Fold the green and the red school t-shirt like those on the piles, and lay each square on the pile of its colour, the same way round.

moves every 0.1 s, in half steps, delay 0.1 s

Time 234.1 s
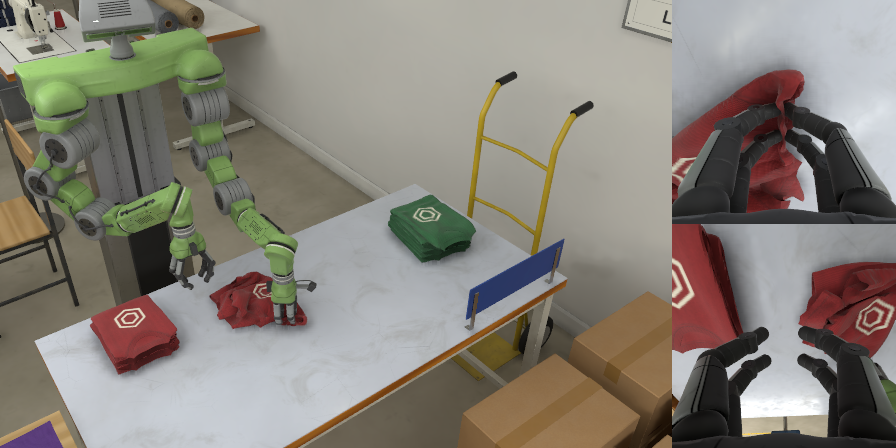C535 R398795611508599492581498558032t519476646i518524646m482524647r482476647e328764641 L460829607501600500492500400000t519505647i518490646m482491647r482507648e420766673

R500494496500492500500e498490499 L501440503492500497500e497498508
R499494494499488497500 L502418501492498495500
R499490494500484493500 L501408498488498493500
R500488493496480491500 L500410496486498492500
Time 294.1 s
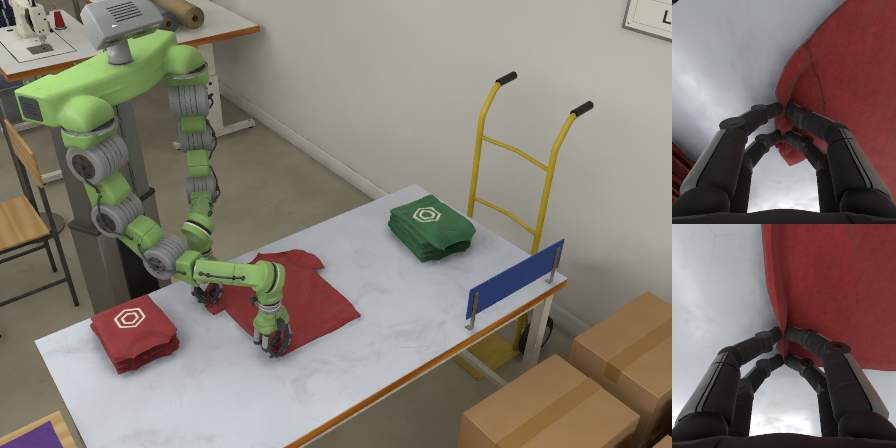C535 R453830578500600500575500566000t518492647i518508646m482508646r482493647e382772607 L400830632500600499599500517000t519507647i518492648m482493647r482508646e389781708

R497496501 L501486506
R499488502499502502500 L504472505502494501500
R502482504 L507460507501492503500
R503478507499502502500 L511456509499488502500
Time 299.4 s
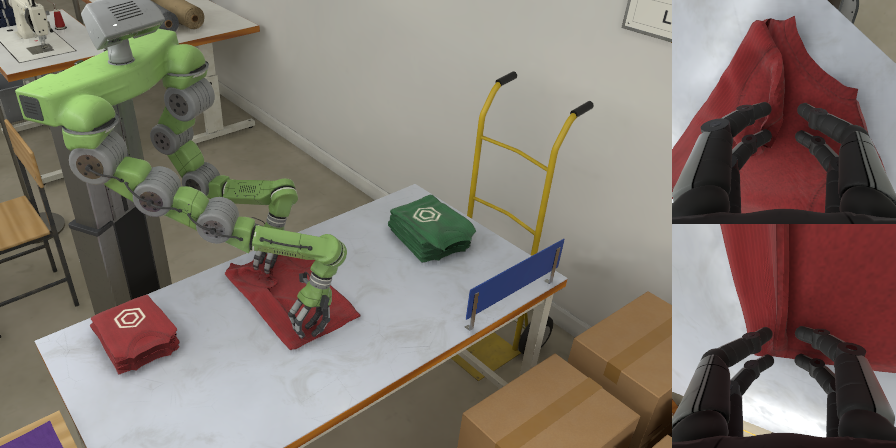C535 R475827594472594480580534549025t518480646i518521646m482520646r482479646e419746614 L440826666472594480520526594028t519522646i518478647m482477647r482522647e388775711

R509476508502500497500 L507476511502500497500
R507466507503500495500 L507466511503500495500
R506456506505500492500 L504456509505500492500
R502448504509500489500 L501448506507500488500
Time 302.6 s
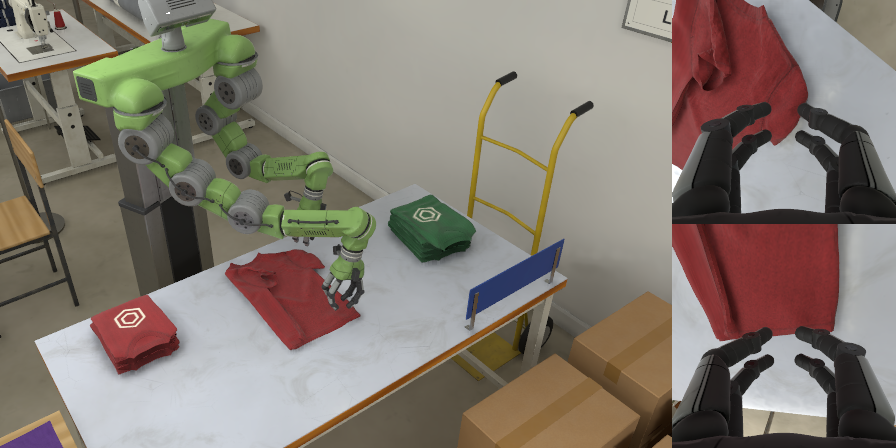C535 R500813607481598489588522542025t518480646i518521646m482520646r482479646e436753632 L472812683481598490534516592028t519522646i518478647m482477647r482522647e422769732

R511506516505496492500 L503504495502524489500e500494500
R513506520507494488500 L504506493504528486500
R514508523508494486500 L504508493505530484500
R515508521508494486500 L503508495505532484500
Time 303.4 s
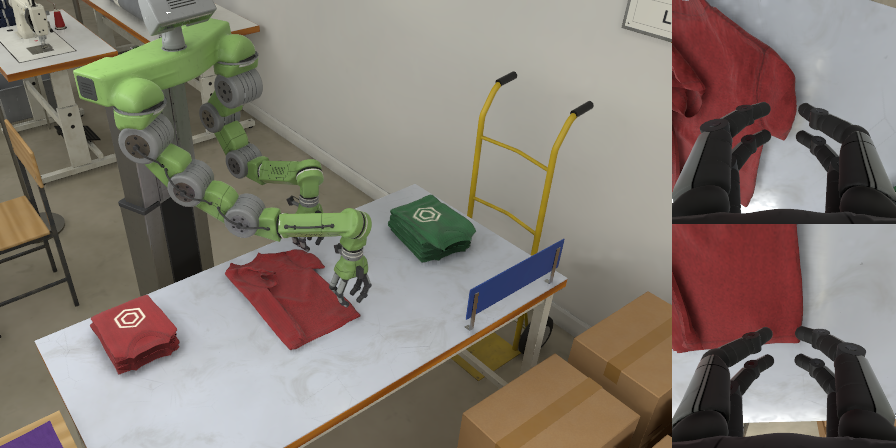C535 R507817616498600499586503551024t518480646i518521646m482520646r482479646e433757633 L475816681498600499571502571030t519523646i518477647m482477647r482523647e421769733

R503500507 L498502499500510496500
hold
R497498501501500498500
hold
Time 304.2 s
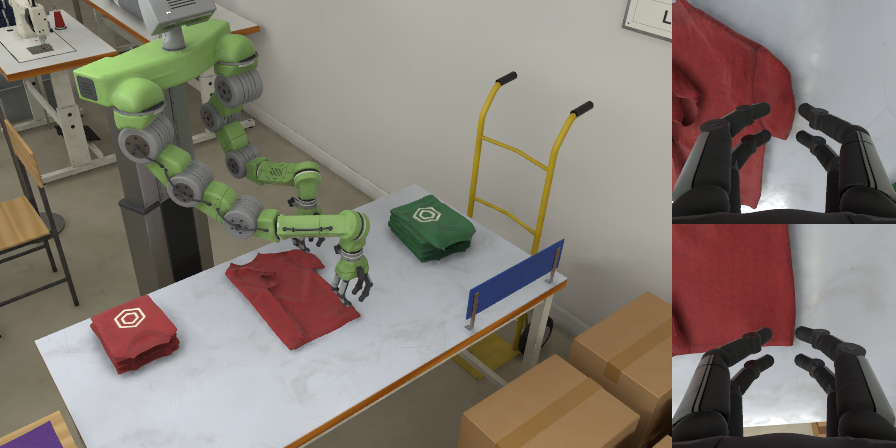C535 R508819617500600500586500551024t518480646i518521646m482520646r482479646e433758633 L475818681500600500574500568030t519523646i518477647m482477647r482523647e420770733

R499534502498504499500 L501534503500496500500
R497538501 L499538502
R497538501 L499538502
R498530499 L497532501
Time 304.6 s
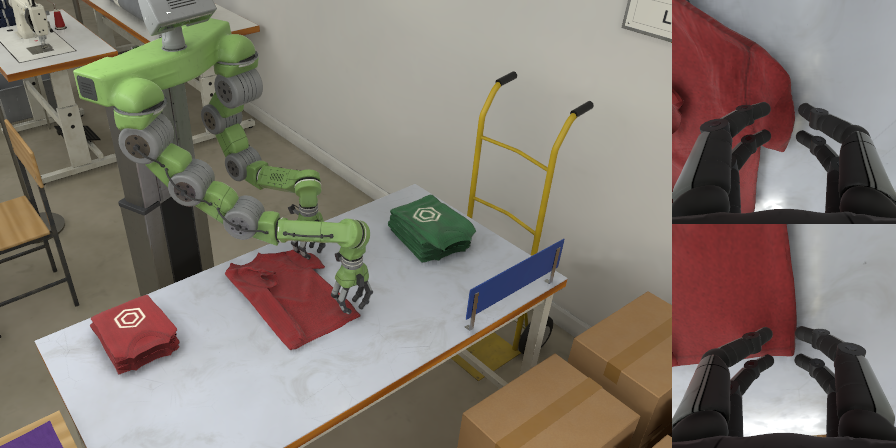C535 R508827617500600500587500549024t518480646i518521646m482520646r482479646e433759634 L476826682500600500572500569030t519523646i518477647m482477647r482523647e420773734

R497520501 L497522501
R497510501 L497510501
hold
hold
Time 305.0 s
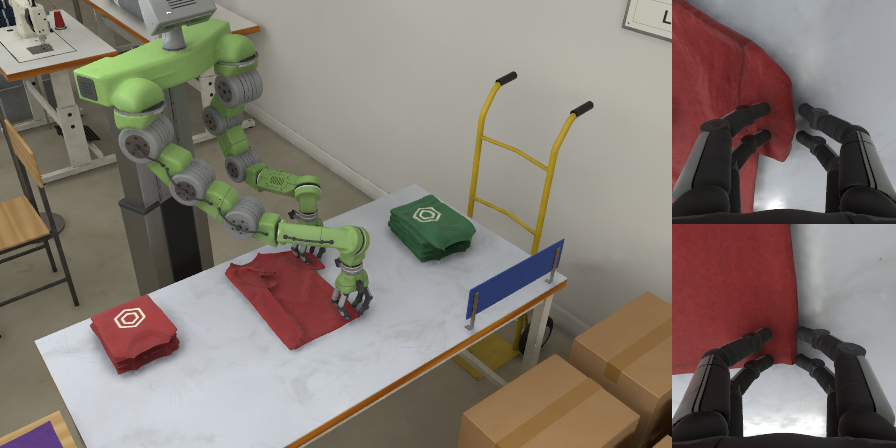C535 R508830617500600500587500549024t518480646i518521646m482520646r482479646e433759634 L476829682500600500572500569030t519523646i518477647m482477647r482523647e420774734

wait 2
R498500499 L498502499
R498504499
R497504501 L499504502
R497506501 L499504502
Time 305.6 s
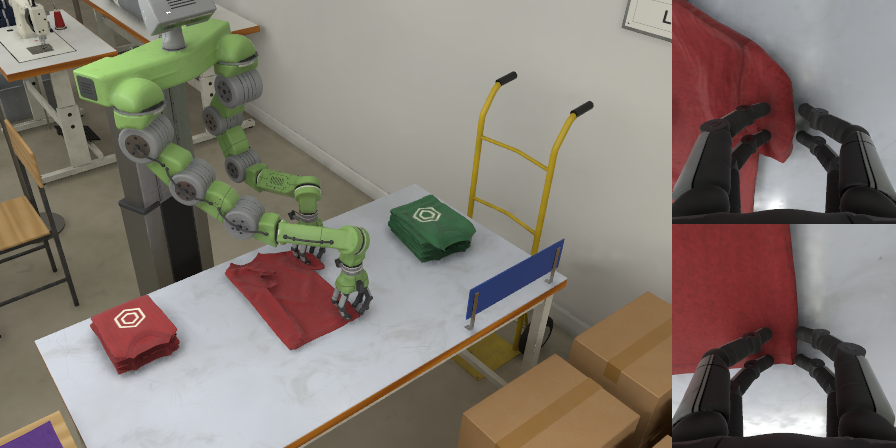C535 R508830617500600500587500549024t518480646i518521646m482520646r482480646e433759633 L476829681500600500572500569030t519523646i518477647m482477647r482523647e420774734

L497504501
Rr500500501 L498504499
Rt500499501
hold
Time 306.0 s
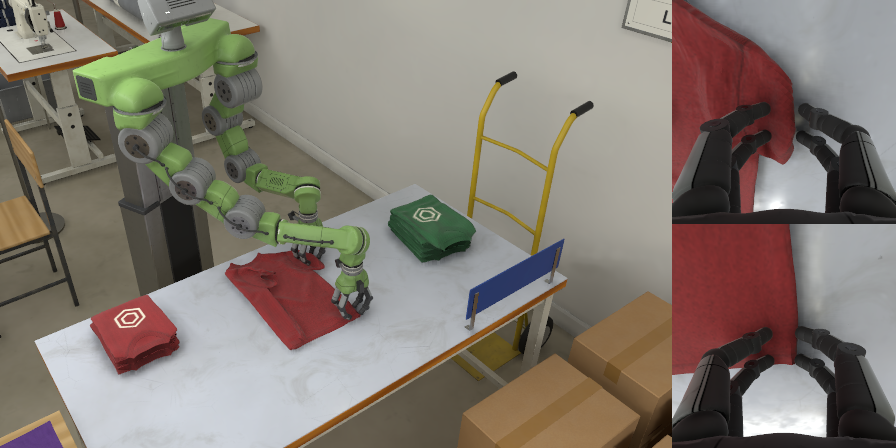C535 R508830617500600499587500549024t518480646i518521646m482520646r482480646e433758633 L476830681500600500572500569030t519523646i518477647m482477646r482523647e420774734

Rr500500501 L499502502
hold
Rt500502500i500498500m500498500r500502500 Lt500498500i500502500m500501500r500498500
R494508499t500505500i500496500m500496500r500505500 L498502499t500495500i500505500m500504500r500495500
R491508499t500505500i500496500m500496500 L495502497
R489506498t500505500i500496500m500496500r500504500 L495502497t500496500i500505500m500504500r500495500
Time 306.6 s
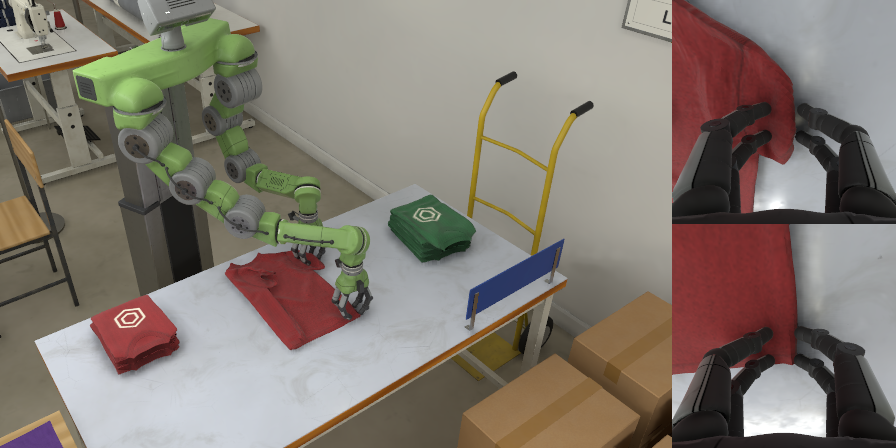C535 R508830616500600499587500549019t518483646i518518646m482518646r482483646e433759633 L475830681500600500572500569024t519520646i518480647m482479646r482520647e420775734

R489506498t500504500i500496500m500496500r500504500 L495502497t500496500i500505500m500503501r500495500
R491506499t500504500i500496500m500496500r500504500 L495502497t500496500i500505500m500503501r500495500
R491506499t500504500i500495500m500496500 L494504499t500496500i500505500m500503501r500495500
R492506497t500504501i500495500m500495500r500503501 L494504499t500496500i500505500m500504501r500495500
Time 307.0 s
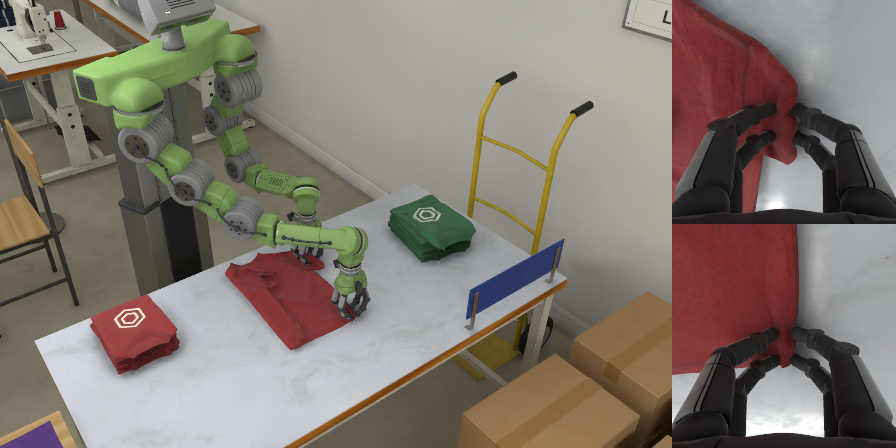C535 R507830616500600499587500549010t518489646i518514647m482514646r482488646e432760633 L475830680500600500572500569014t519515646i518485647m482484646r482515647e420775734

R492508497t500503501i500495500m500495500r500503501 L493504496t500496500i500505500m500504501r500495500
R491508499t500504501i500495500m500495500r500503501 Lt500496500i500505500m500504501r500495500
R491508499t500504501i500494500m500495500r500504501 L494506499t500495500i500505500m500504500r500494499
Rt500505500i500493499m500494499r500504500 L496506500t500495500i500505500m500504500r500494499
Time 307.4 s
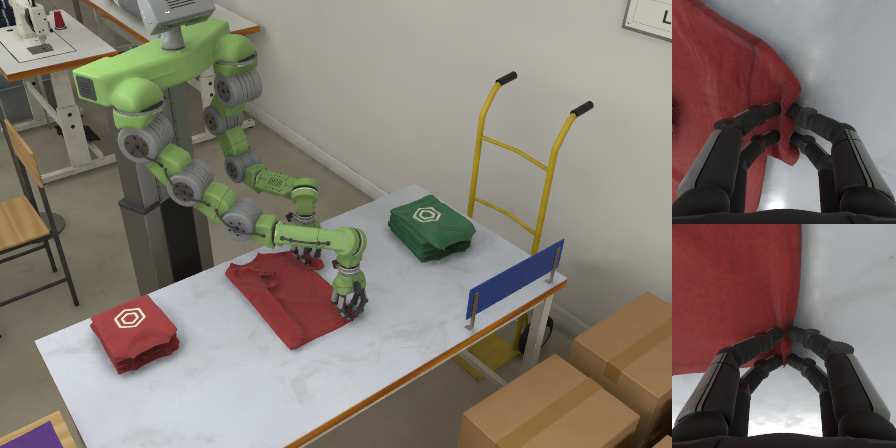C535 R506830615501600500587500549002t518493647i518511648m482510647r482492646e431761633 L474830680500600500572500569004t519511647i518490647m482489646r482510647e420775734

Rt500500499i500492499m500493499r500505500 Lt500495500i500505500m500504501r500494500
Rt500499499i500496498m500492498r500506499 Lt500494500i500506500
Rt500503499i500494498m500495498r500502499 Lt500498499i500501499m500501500r500493499
R493508500t500514494i500480490m500480490r500517491 Lt500492497i500510496m500508497r500489496
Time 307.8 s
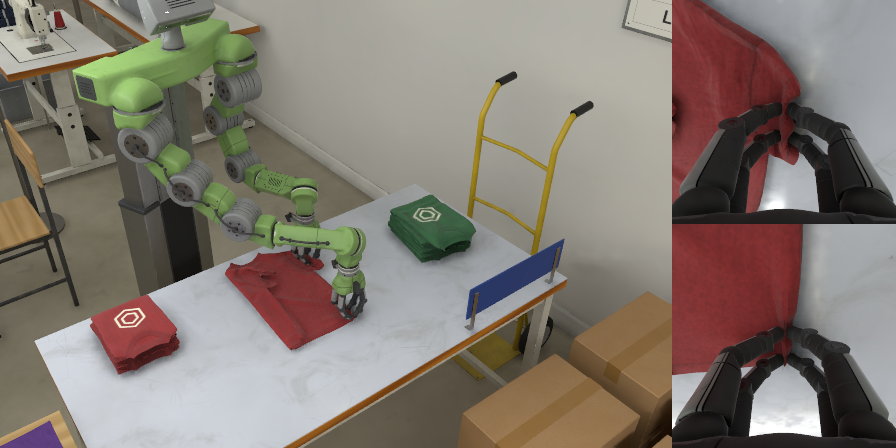C535 R506830615501600500587500549001t518492647i518510648m482510649r482493647e431761633 L473830679500600500572500569001t519509648i518492648m482491647r482509649e420775734

Rt500525486i500465478m500465477r500532479 Lt500479489i500527485m500526486r500472484
R496508500t500533477i500454464m500455464r500543466 Lt500469481i500541472m500540473r500459470
Rt500532478m500455465 Lt500466477i500546465m500545467r500455464
Ri500454465 Lm500544467
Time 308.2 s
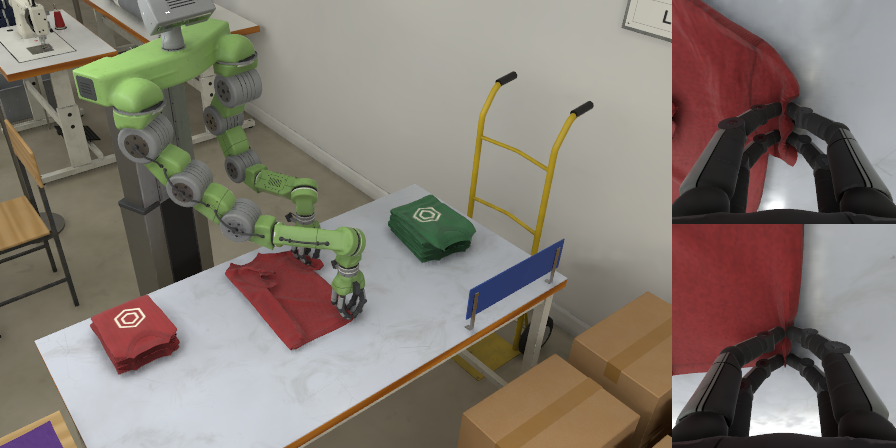C535 R506830615501600500587500549000t518494646i518510648m482509647r482493646e431761633 L473830679500600500572500569000t519508647i518491647m482491647r482507648e420775734

Rm500456466r500542468
hold
R494504501 L497500501
R494500501501498503500 L496492500503500499500
R494492499502498501500 L494480499
R492484497 L492466495503502499500
R490478496502498497500 L485460493503504499500
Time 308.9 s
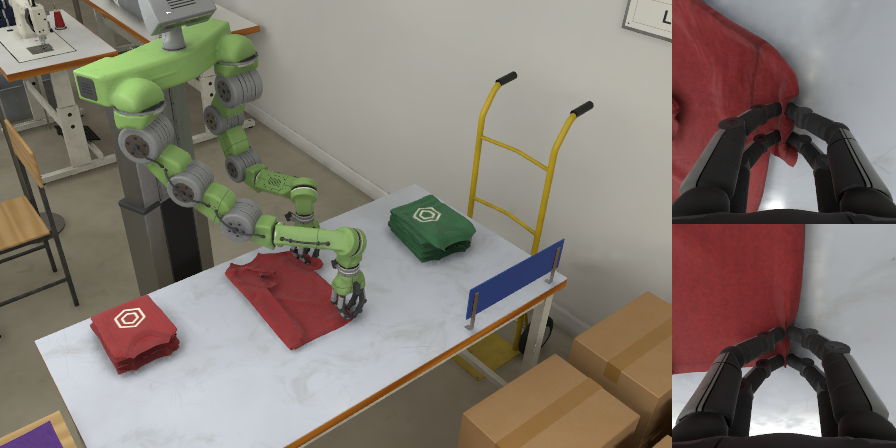C535 R505829615500600501587500550000t518494647i518510648m482509647r482493646e430762633 L473827679500600501572499569000t519508647i518491647m482491647r482507648e420773734

R490476496 L482460491502504497500
R489480495502496497500 L480464490502504497500
R488480493503496495500 L481466486502506497500
R486484492503496495500 L479470485504506498500
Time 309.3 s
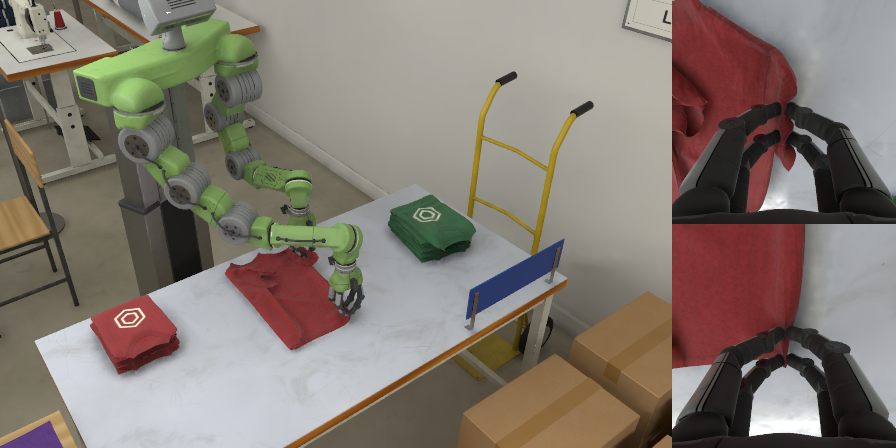C535 R503825614502600502585497552000t518494647i518510648m482509647r482493646e427764632 L469819677502600502575497567000t519508647i518491647m482491647r482507648e420771734

R486484492503496495500 L475472484504506498500
R484486492503494495500 L471476482502506497500
R483486489504494493500 L469478481503508495500
R483488489504494493500 L469482481505508496500
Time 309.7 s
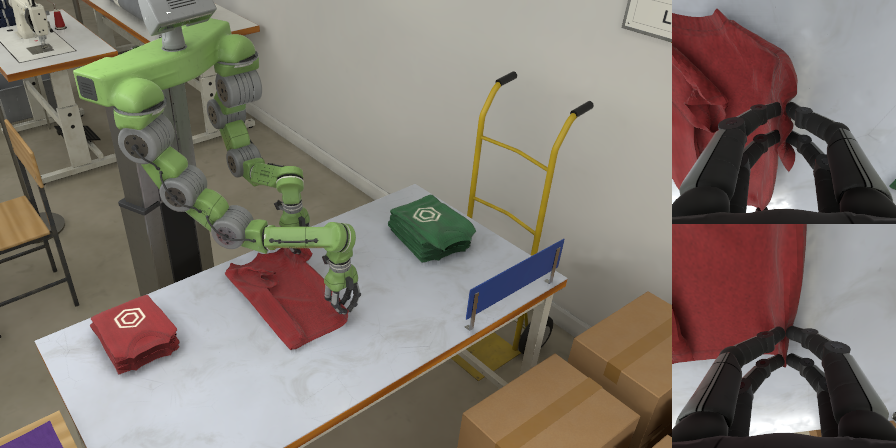C535 R501822612506600505583492555000t519494646i518510648m482509647r482493646e422767631 L465814673505600505577493563000t519508647i518491647m482491647r482507648e421769734

R483490489504494493500 L468486480505508496500
R481496488504494493500 L467492477505510496500
R481498488505494492500 L465496476505510496500
R481500488505494492500 L464502478505510496500
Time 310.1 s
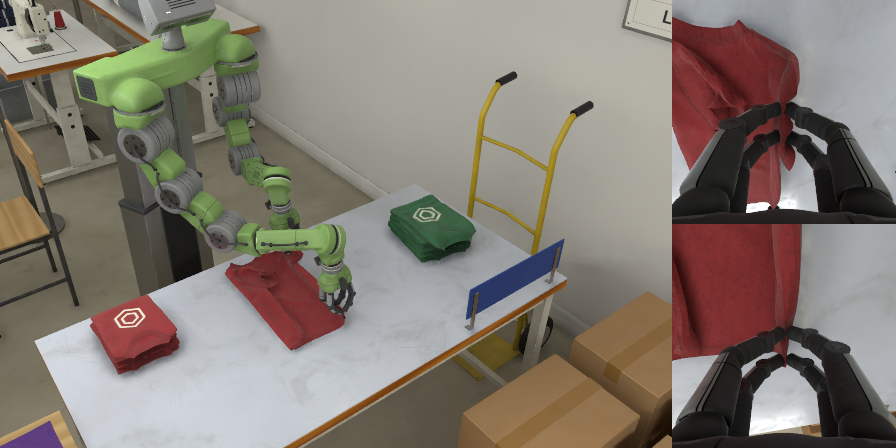C535 R498820610512599508580486558000t519495646i518510648m482509647r482493646e418769630 L458811669509599508581488557000t519508647i518491647m482491647r482507648e422767732

R481504488505494492500 L466508479503508495500
R482508491504494493500 L468516480503508495500
R484510492504494493500 L471520482505508496500
R486512492503494495500 L474526486505508496500
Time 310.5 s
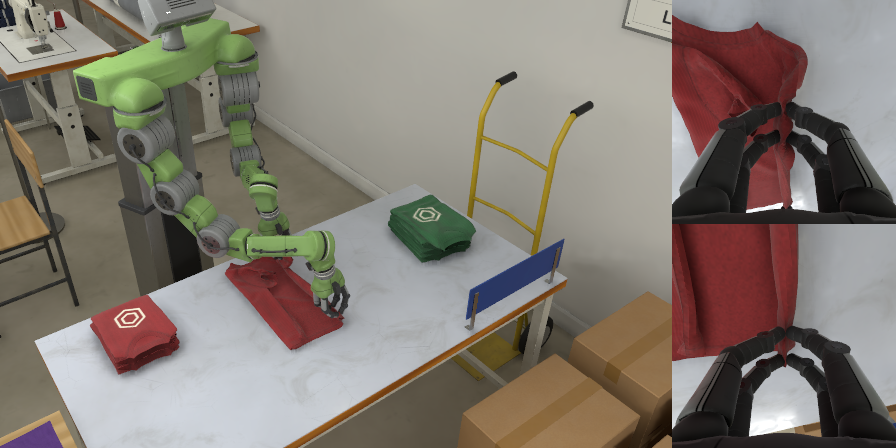C535 R494822607517598512577479561000t519495646i518510648m482509647r482493646e413772629 L451814664514599511584483552000t519508647i518491647m482491647r482507648e423768730

R488516493503496495500 L478530486502506497500
R490518496500498496500 L482534491501504498500
R492518497500498496500 L485534493501504498500
R494516499 L490530496
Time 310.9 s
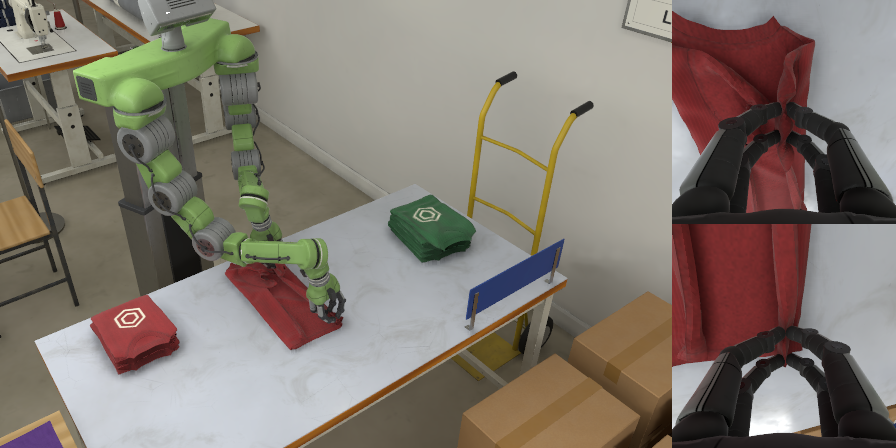C535 R492825606520597514574476563000t519495646i518510648m482509647r482493646e410774629 L447820661516598513585480548000t519508647i518492647m482491647r482507648e423771728

R496512500501498498500 L494524499
R497506501 L497514501500500500500
hold
hold
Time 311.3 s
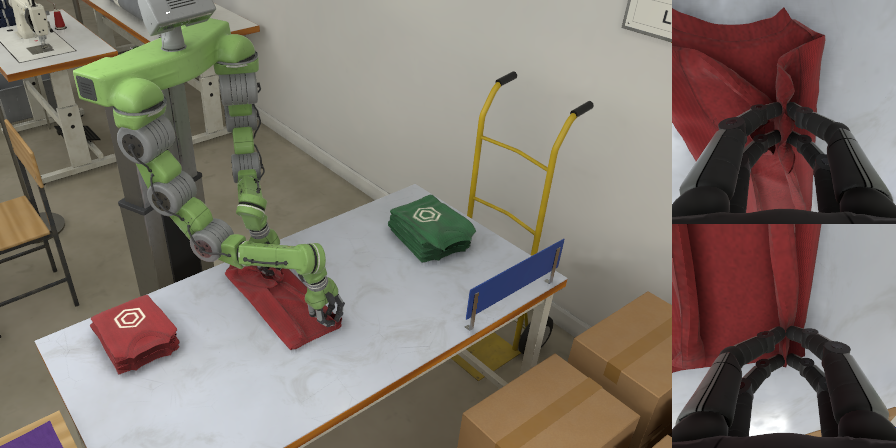C535 R492827605521597516573474563000t519495646i518510648m482509647r482493646e410774629 L446825661517598513586479547000t519508647i518492647m482491647r482507648e423773728

hold
hold
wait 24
R497500498 L494496499500506500500
R493500496498500499500 L490496496500508500500
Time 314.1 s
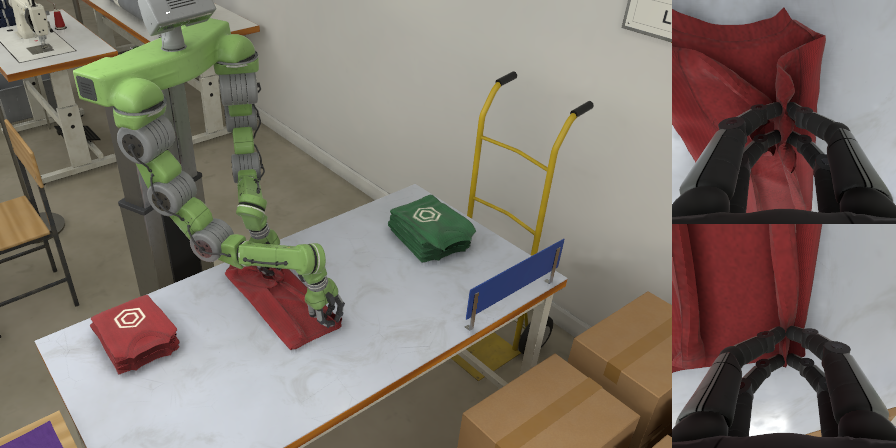C535 R492827605521597515573474563000t519495646i518510648m482509647r482493646e409774629 L446824661517598513586479546000t519508647i518492647m482491647r482507648e423773728

R490498494 L489496495500506500500
R490498496 L488498497
R494498499
L496500500
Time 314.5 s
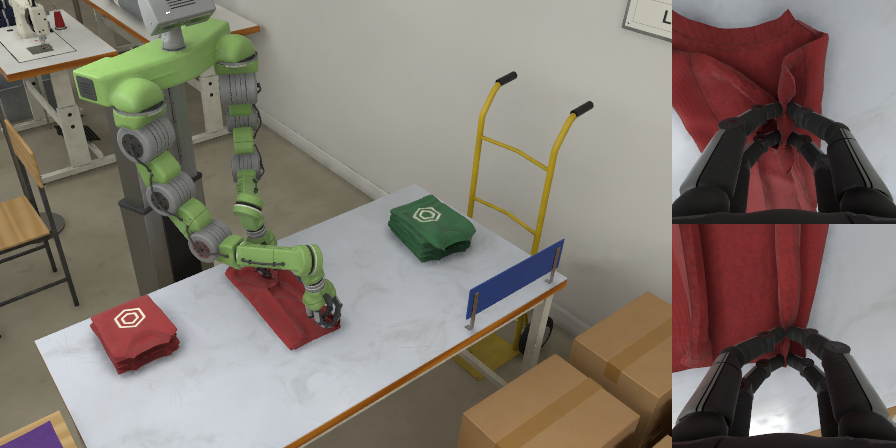C535 R490828604521597515573474563000t519495646i518510648m482509647r482493646e408775629 L444824660517598512588479544000t519508647i518492647m482491647r482507648e423773728

hold
hold
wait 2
R497498501501500498500t500528481i500458469m500459470r500538472 L497500501501500498500t499470480i500541470m500540472r500459469
R495498497t500512492i500476485m500478486r500520487 L494502499t499486490i500522486m500521487r500479485
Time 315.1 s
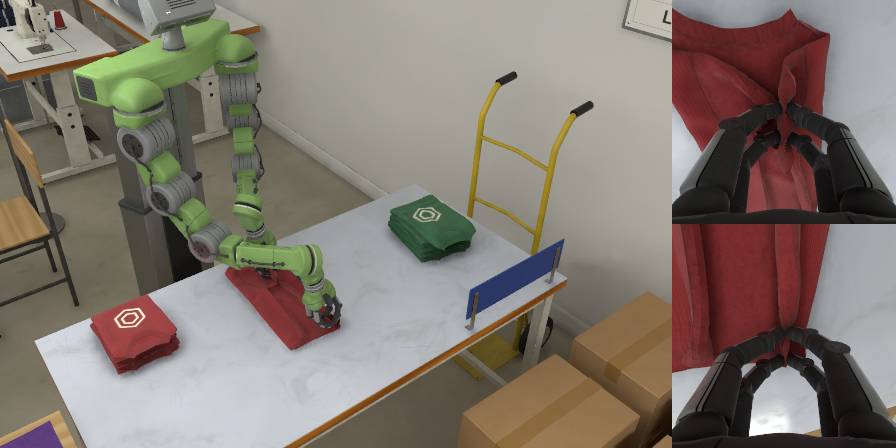C535 R490827604521597515573474563000t519495646i518510648m482509647r482493646e408775629 L444824659517598512588479544000t519508647i518492647m482491647r482507648e423773727

R493500496501500498500t500492499i500501496m500502497r500495498 L492502497502500497500t499507498i500496498m500496498r500505497
R493500496502500497500t500485500i500511499m500512499r500486500 L492502497503500495500t500514499i500486500m500487500r500515499
R492500497503500495500t500483501i500514500m500514500r500484501 L492500497503500495500t500515500i500483501m500484501r500516500
R492500497503500495500t500489501r500486502 L492500497503500495500t500510501
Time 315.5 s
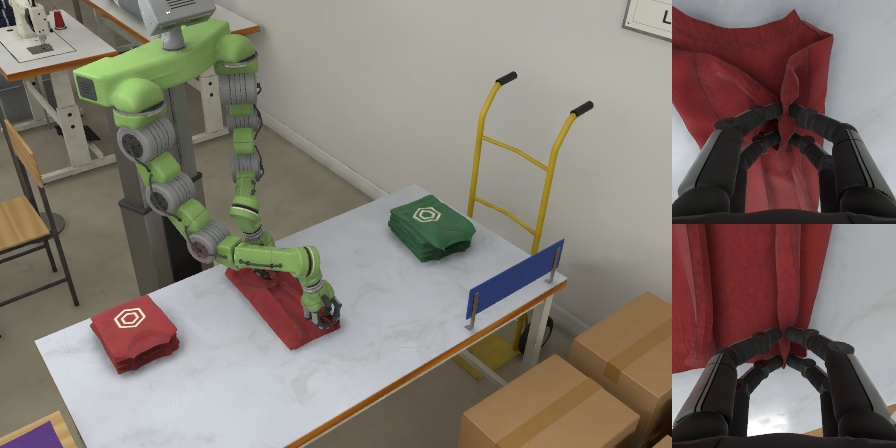C535 R489828603523596516572472563013t519484646i518514645m482514646r482486645e406776629 L443825659520597514587476543016t519517646i518486646m482485645r482515646e423772726

R490498496503500495500t500497501i500505501m500505501r500495501 L490498496504500493500t500502501i500495501m500495501r500505501
R490498496503500495500m500500501 L490498496504500493500
R490498496503500495500i500499500m500499500r500501500 L489500495504500493500i500501500m500501500r500499500
R490500494505500496500t500501500r500501500 L489500495504500493500
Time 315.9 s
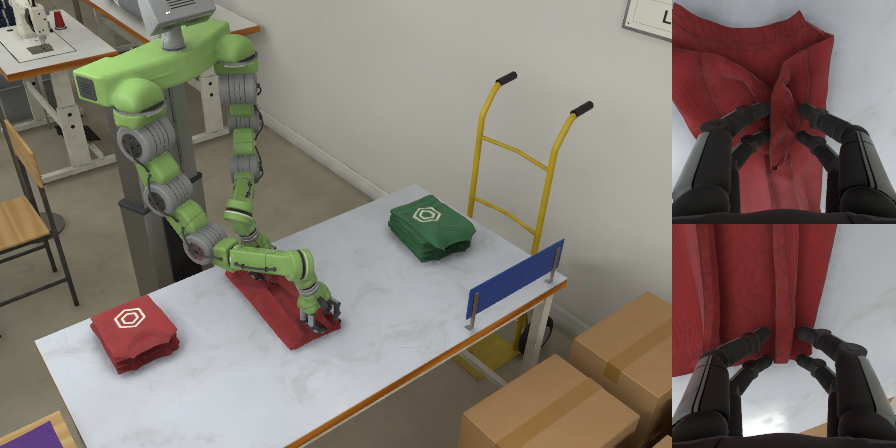C535 R488828602526595519571468562028t519478647i518522647m482522647r482478647e404777628 L441825658524596517586471542029t519523647i518477647m482477647r482523647e423772723

R488498493 L489498495
R486498492 L489498495
R485498493 L488498497
R485496493 L486498496
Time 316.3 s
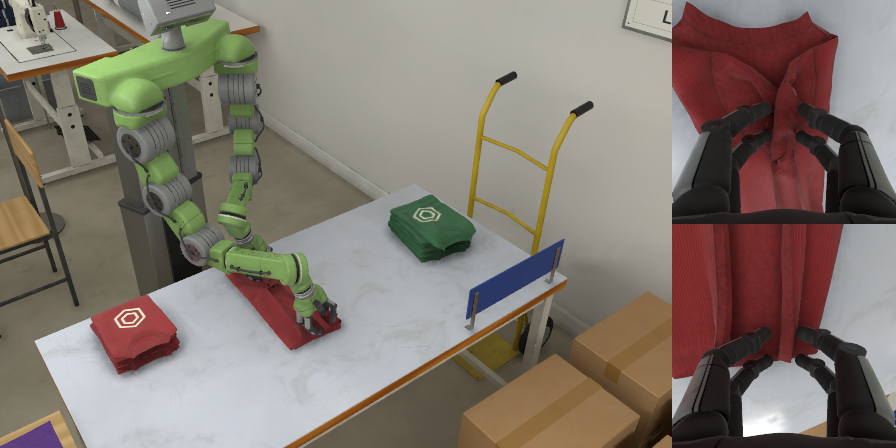C535 R485828600528594521571465561027t519479647i518522647m482521646r482478646e402778628 L439825657527595519585468542028t519522647i518478647m482477646r482522646e422771722

R485494493 L487494494
R486492492 L489492495
R488486493496500502500 L489486495498500503500
R490476494494500506500 L489478495495500508500
